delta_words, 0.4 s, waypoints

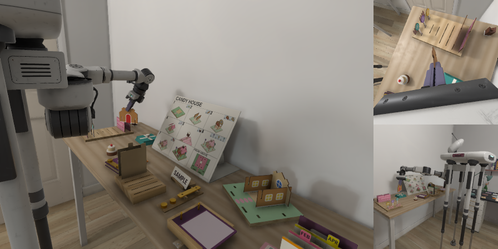R -320 290 1230, -51 85 17, 30 -1 95, 2. Base. Camera 1301, 1 29 96, 100 -4 0

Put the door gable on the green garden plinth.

R right 102 up 29 near 105 ccw 21 close 2 B500500500
